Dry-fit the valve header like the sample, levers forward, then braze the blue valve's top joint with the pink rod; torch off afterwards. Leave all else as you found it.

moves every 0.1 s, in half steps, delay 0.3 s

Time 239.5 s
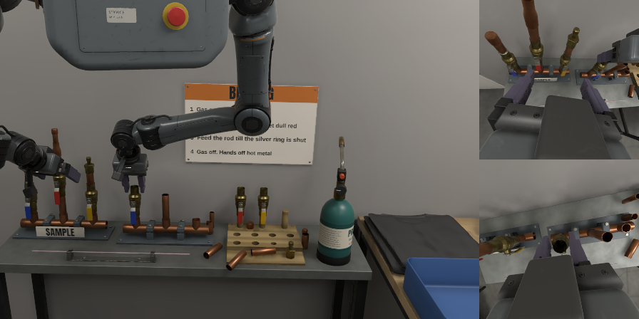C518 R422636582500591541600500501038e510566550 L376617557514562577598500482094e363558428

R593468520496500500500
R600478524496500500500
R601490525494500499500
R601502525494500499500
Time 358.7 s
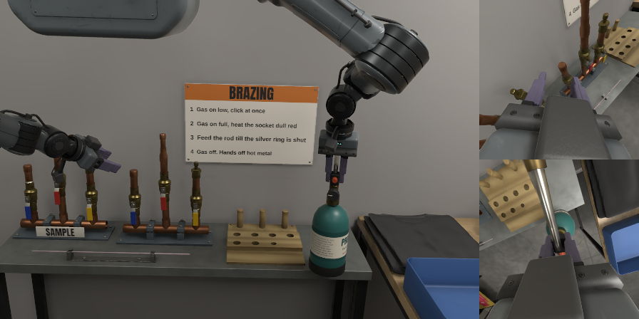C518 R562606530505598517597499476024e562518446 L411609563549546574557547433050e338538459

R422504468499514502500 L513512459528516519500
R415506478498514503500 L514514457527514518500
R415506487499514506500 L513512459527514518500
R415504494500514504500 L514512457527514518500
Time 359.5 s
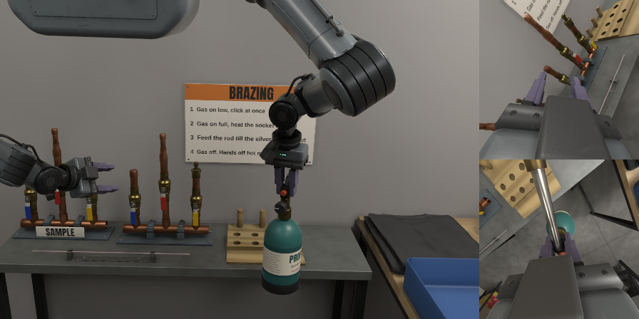C518 R527610518507599513589499455024e544527435 L417614544556528578525584452050e338537456

R412508492497514505500 L514512457528516519500
R411508497497514505500 L513512459527516518500
R411508497500512504500 L513512459525514517500
R414506493499514502500 L514514457525514517500
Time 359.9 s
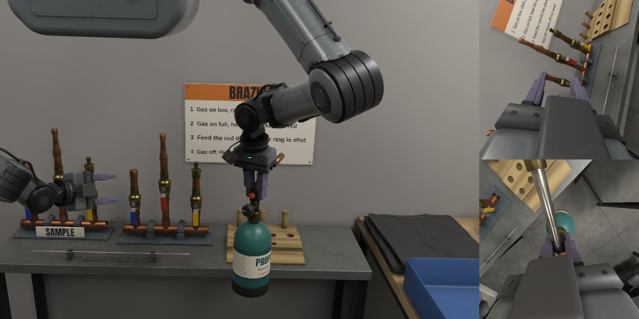C518 R508613518508599513584500445024e544529437 L419617534562519576507595470050e338538458

R417504491497514501500 L514514460528514516500
R410506491498514503500 L511512458528514516500
R408506495500514504500 L512514456527514518500
R412504495500514504500 L515514455527516518500
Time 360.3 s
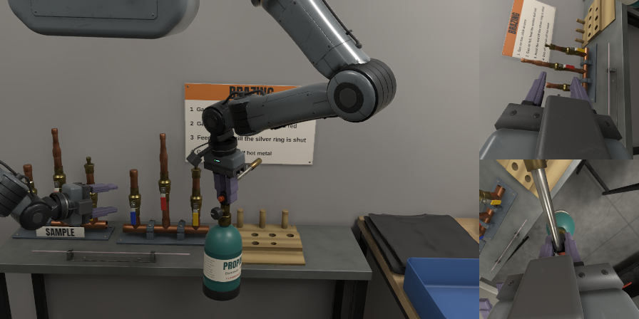C518 R490615517509599510577499436024e555535459 L422620524568513572492599490050e339540460

R414504496499514502500 L515514455527516518500
R410504496501514503500 L510514455527514518500
R411504497498514503500 L512514456527514518500
R414504496498514503500 L513512459525514517500
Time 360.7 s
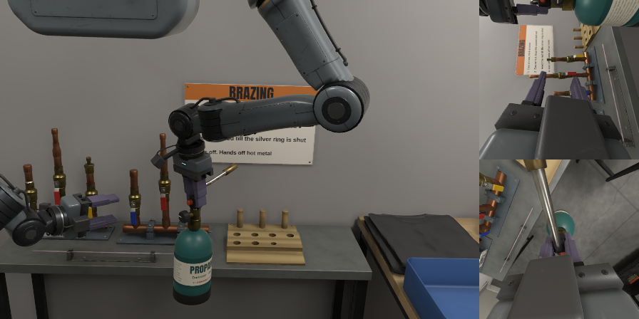C518 R471618516509599509569500428024e548545477 L425623514574508566479597512050e340542463

R421502493499512502500 L511510465522512513500
R438500498501510503500 L508508475516510509500
R456498500500508504500 L507506483509506508500
R478496498 L503504490
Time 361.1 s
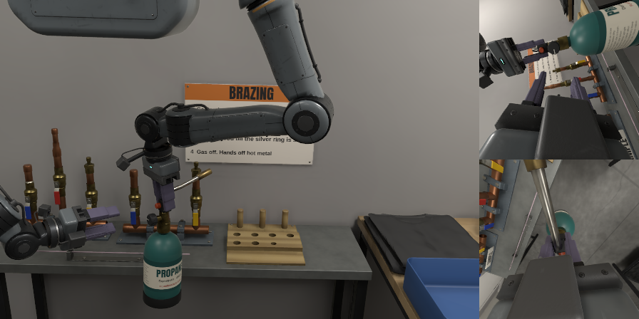C518 R452620515510599508561500421024e533553486 L427626505580505560469589533050e342544465

R492494498 L500502496502502501500
hold
R500494500498500499500
hold
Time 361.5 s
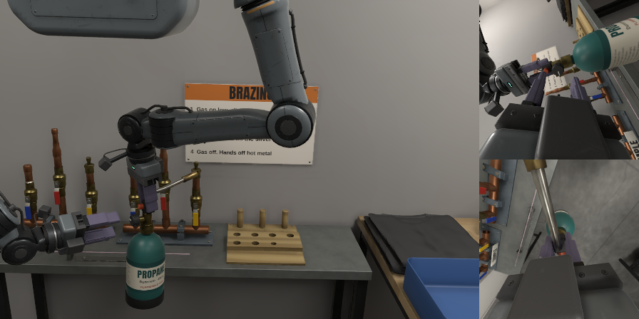C518 R446621515508599507558501419024e528555488 L428626503581505558467586538050e342544466

R497494501500500500500 L500500500
hold
hold
L513500510
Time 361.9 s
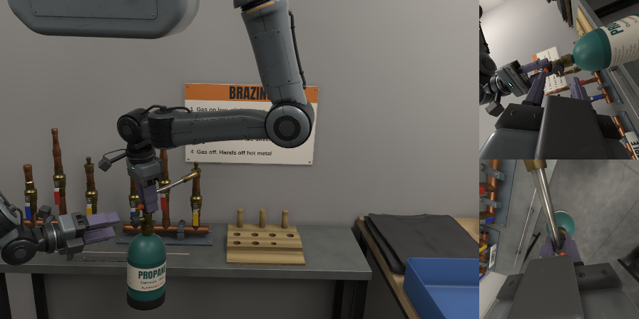C518 R446621515510599507558500419024e528555488 L428626503582505557467586538050e342544466

L528500519
R500492500 L537500524500498500500
L538502527
L533502522
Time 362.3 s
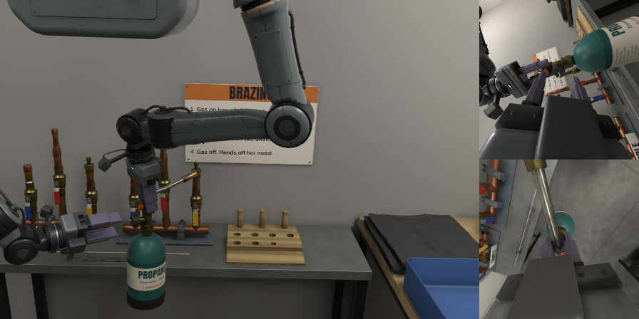C518 R446621515510599507558500419024e528555488 L431626505582505558467586538050e343546467

L528500519
L516500512
hold
hold
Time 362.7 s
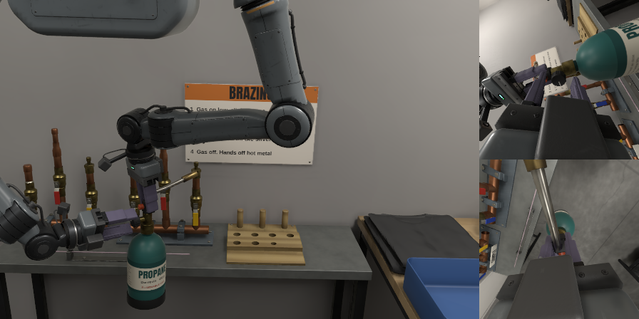C518 R446621515510599507558500419024e528555488 L438627510581505558467586538050e347548469

L500500500501500498460
L500500500501500498460
L500500500500500500460
hold
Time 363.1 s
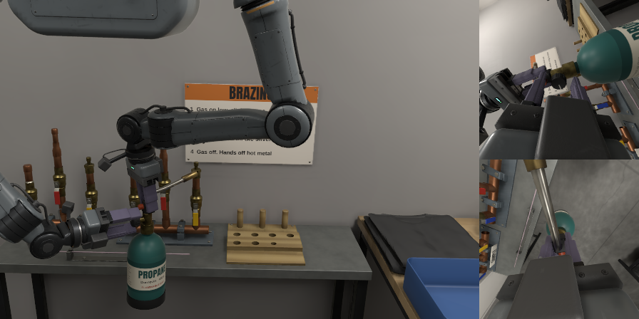C518 R446621515510599507558500419024e528555488 L439627510581505558468586538050e348548469

hold
L500500500500500500464
hold
hold
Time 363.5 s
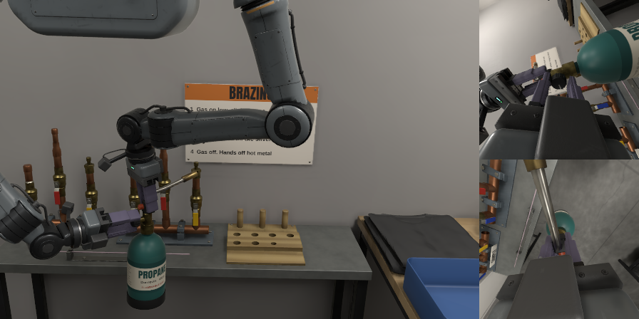C518 R446621515510599507558500419024e528555488 L439627510581505558468586538028e348548469

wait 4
L500500500475498483500
L500500500451496464500
L500500500441496458500
L500500500444496460522
L500500500466498475500
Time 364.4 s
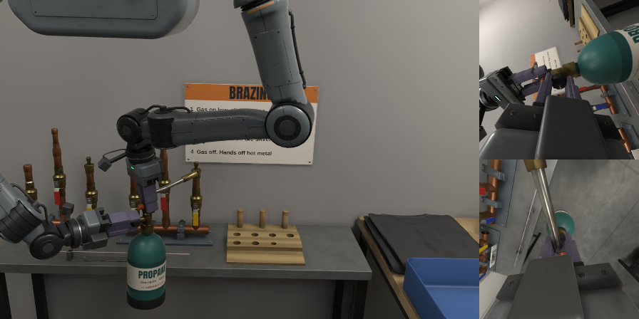C518 R446621515510599507558500419024e527555488 L439627510581505558475593527028e348548468

hold
hold
hold
hold
